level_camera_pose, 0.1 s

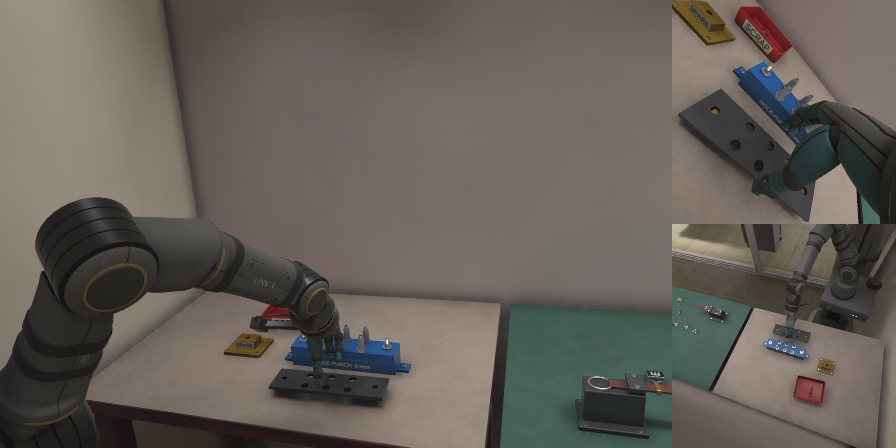R -55 485 814, 0 100 0, 30 0 95, 67, tips 13 0 104, 20 79 105, 6 79 105. Camera 534, -2 28 96, 100 8 0
R486621453500600500530500595067t500500500i500500500m500500500

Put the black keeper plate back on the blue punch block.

R486623454500600500529500596067
